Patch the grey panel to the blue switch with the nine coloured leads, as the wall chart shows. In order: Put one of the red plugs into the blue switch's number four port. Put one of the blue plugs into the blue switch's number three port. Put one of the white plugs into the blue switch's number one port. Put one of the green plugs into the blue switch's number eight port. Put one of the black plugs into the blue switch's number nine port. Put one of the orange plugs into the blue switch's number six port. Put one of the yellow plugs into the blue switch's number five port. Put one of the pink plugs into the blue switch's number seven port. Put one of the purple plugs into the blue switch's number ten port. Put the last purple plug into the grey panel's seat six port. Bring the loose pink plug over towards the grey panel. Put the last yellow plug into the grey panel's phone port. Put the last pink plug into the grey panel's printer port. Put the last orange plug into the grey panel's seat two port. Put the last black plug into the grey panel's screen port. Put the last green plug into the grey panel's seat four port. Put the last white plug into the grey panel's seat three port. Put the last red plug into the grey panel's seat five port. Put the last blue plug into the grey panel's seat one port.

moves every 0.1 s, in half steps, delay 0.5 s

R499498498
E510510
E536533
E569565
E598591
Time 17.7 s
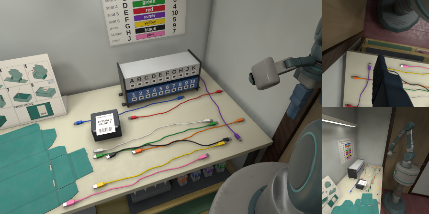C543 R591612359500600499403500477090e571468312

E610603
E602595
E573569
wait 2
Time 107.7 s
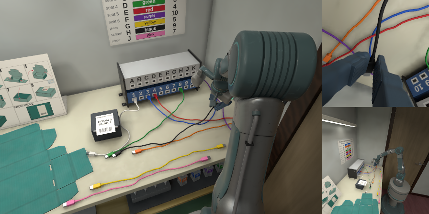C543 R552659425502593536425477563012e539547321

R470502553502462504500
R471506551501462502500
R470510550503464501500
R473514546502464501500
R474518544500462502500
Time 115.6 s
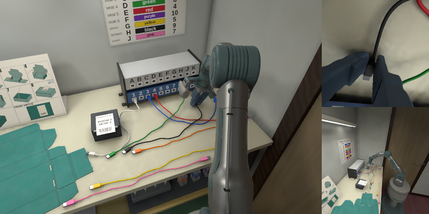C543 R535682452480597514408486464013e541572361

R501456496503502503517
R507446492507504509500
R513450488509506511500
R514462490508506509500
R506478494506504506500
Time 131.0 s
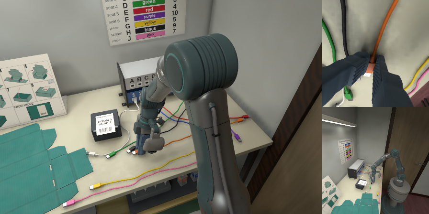C543 R473683378479595478534486407011e514554333

R501456496
R501474498
hold
R501498498
hold
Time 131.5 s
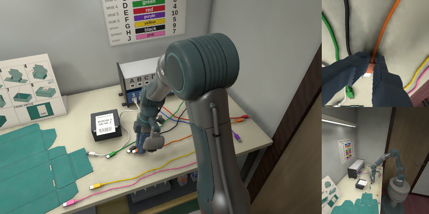C543 R473681379479595478534486407011e515553331

R501496498
R502496501
R504488508500504500500
R508480515500512500500
R515466527500522500500
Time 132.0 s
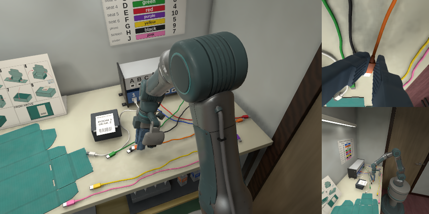C543 R473675379479595478534486407011e517551328

R520456539498530499500
R524452548498534500500
R524456552498536500500
R525462555500536500500
R527470557500536500500
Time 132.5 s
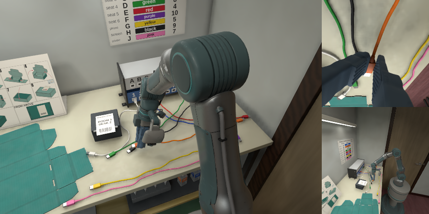C543 R474673380478595479530486406011e517551327

R529476559500536500500
R529482561498536500500
R530488564498536500500
R531494564500536500500
R533498567501536502500
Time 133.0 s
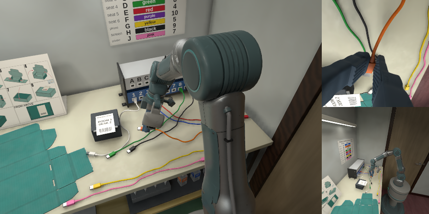C543 R479663392473595484503484401011e522550327

R533500566501536502500
R533502568500536500500
R532502569500536500500
R533502567500536500500
R533504566500536500500
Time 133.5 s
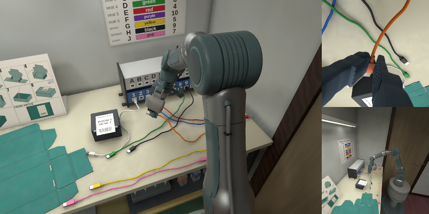C543 R487659410469595493468483407011e525552333

R530506567501536502500
R527512566501536501500
R523518562500536500500
R521524558500536500500
R519532555501534503500
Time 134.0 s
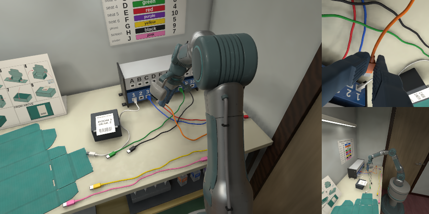C543 R496660429467595503439481423011e528557342

R514536552501532503500
R507532541502526501500
R502524531503520499500
R498516525502512501500
R494510519
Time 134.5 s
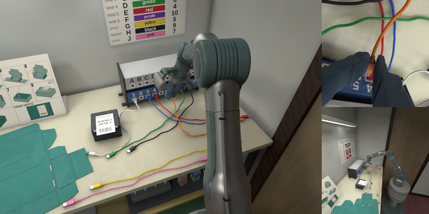C543 R503664446470594512417480447011e529564352

R495502511
hold
hold
hold
hold
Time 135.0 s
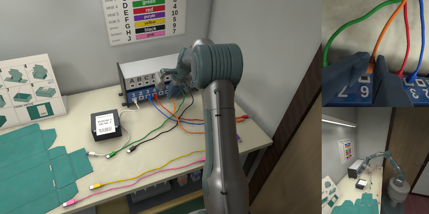C543 R505673457472594519408479466011e529570359

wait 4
R498498501
R496500505501502502500
R496500505
R496498505
R496496507
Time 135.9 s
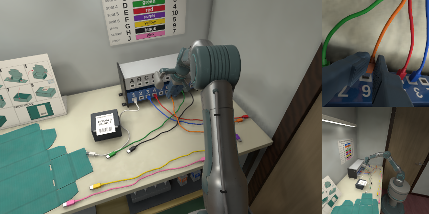C543 R504673459471594519408479466011e529571360

R496498507
hold
hold
R495498509502500501500
R493498519
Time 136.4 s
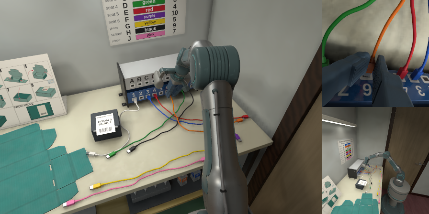C543 R503673460471593520408478467011e529572361

R491500524504500501500
R491500524
hold
hold
R495500511
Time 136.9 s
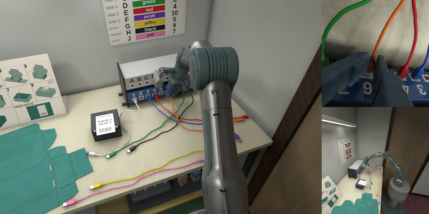C543 R503673462471594520408478467011e529573362

R496500505
R498498501502500501500
R501498498
R501498496
hold
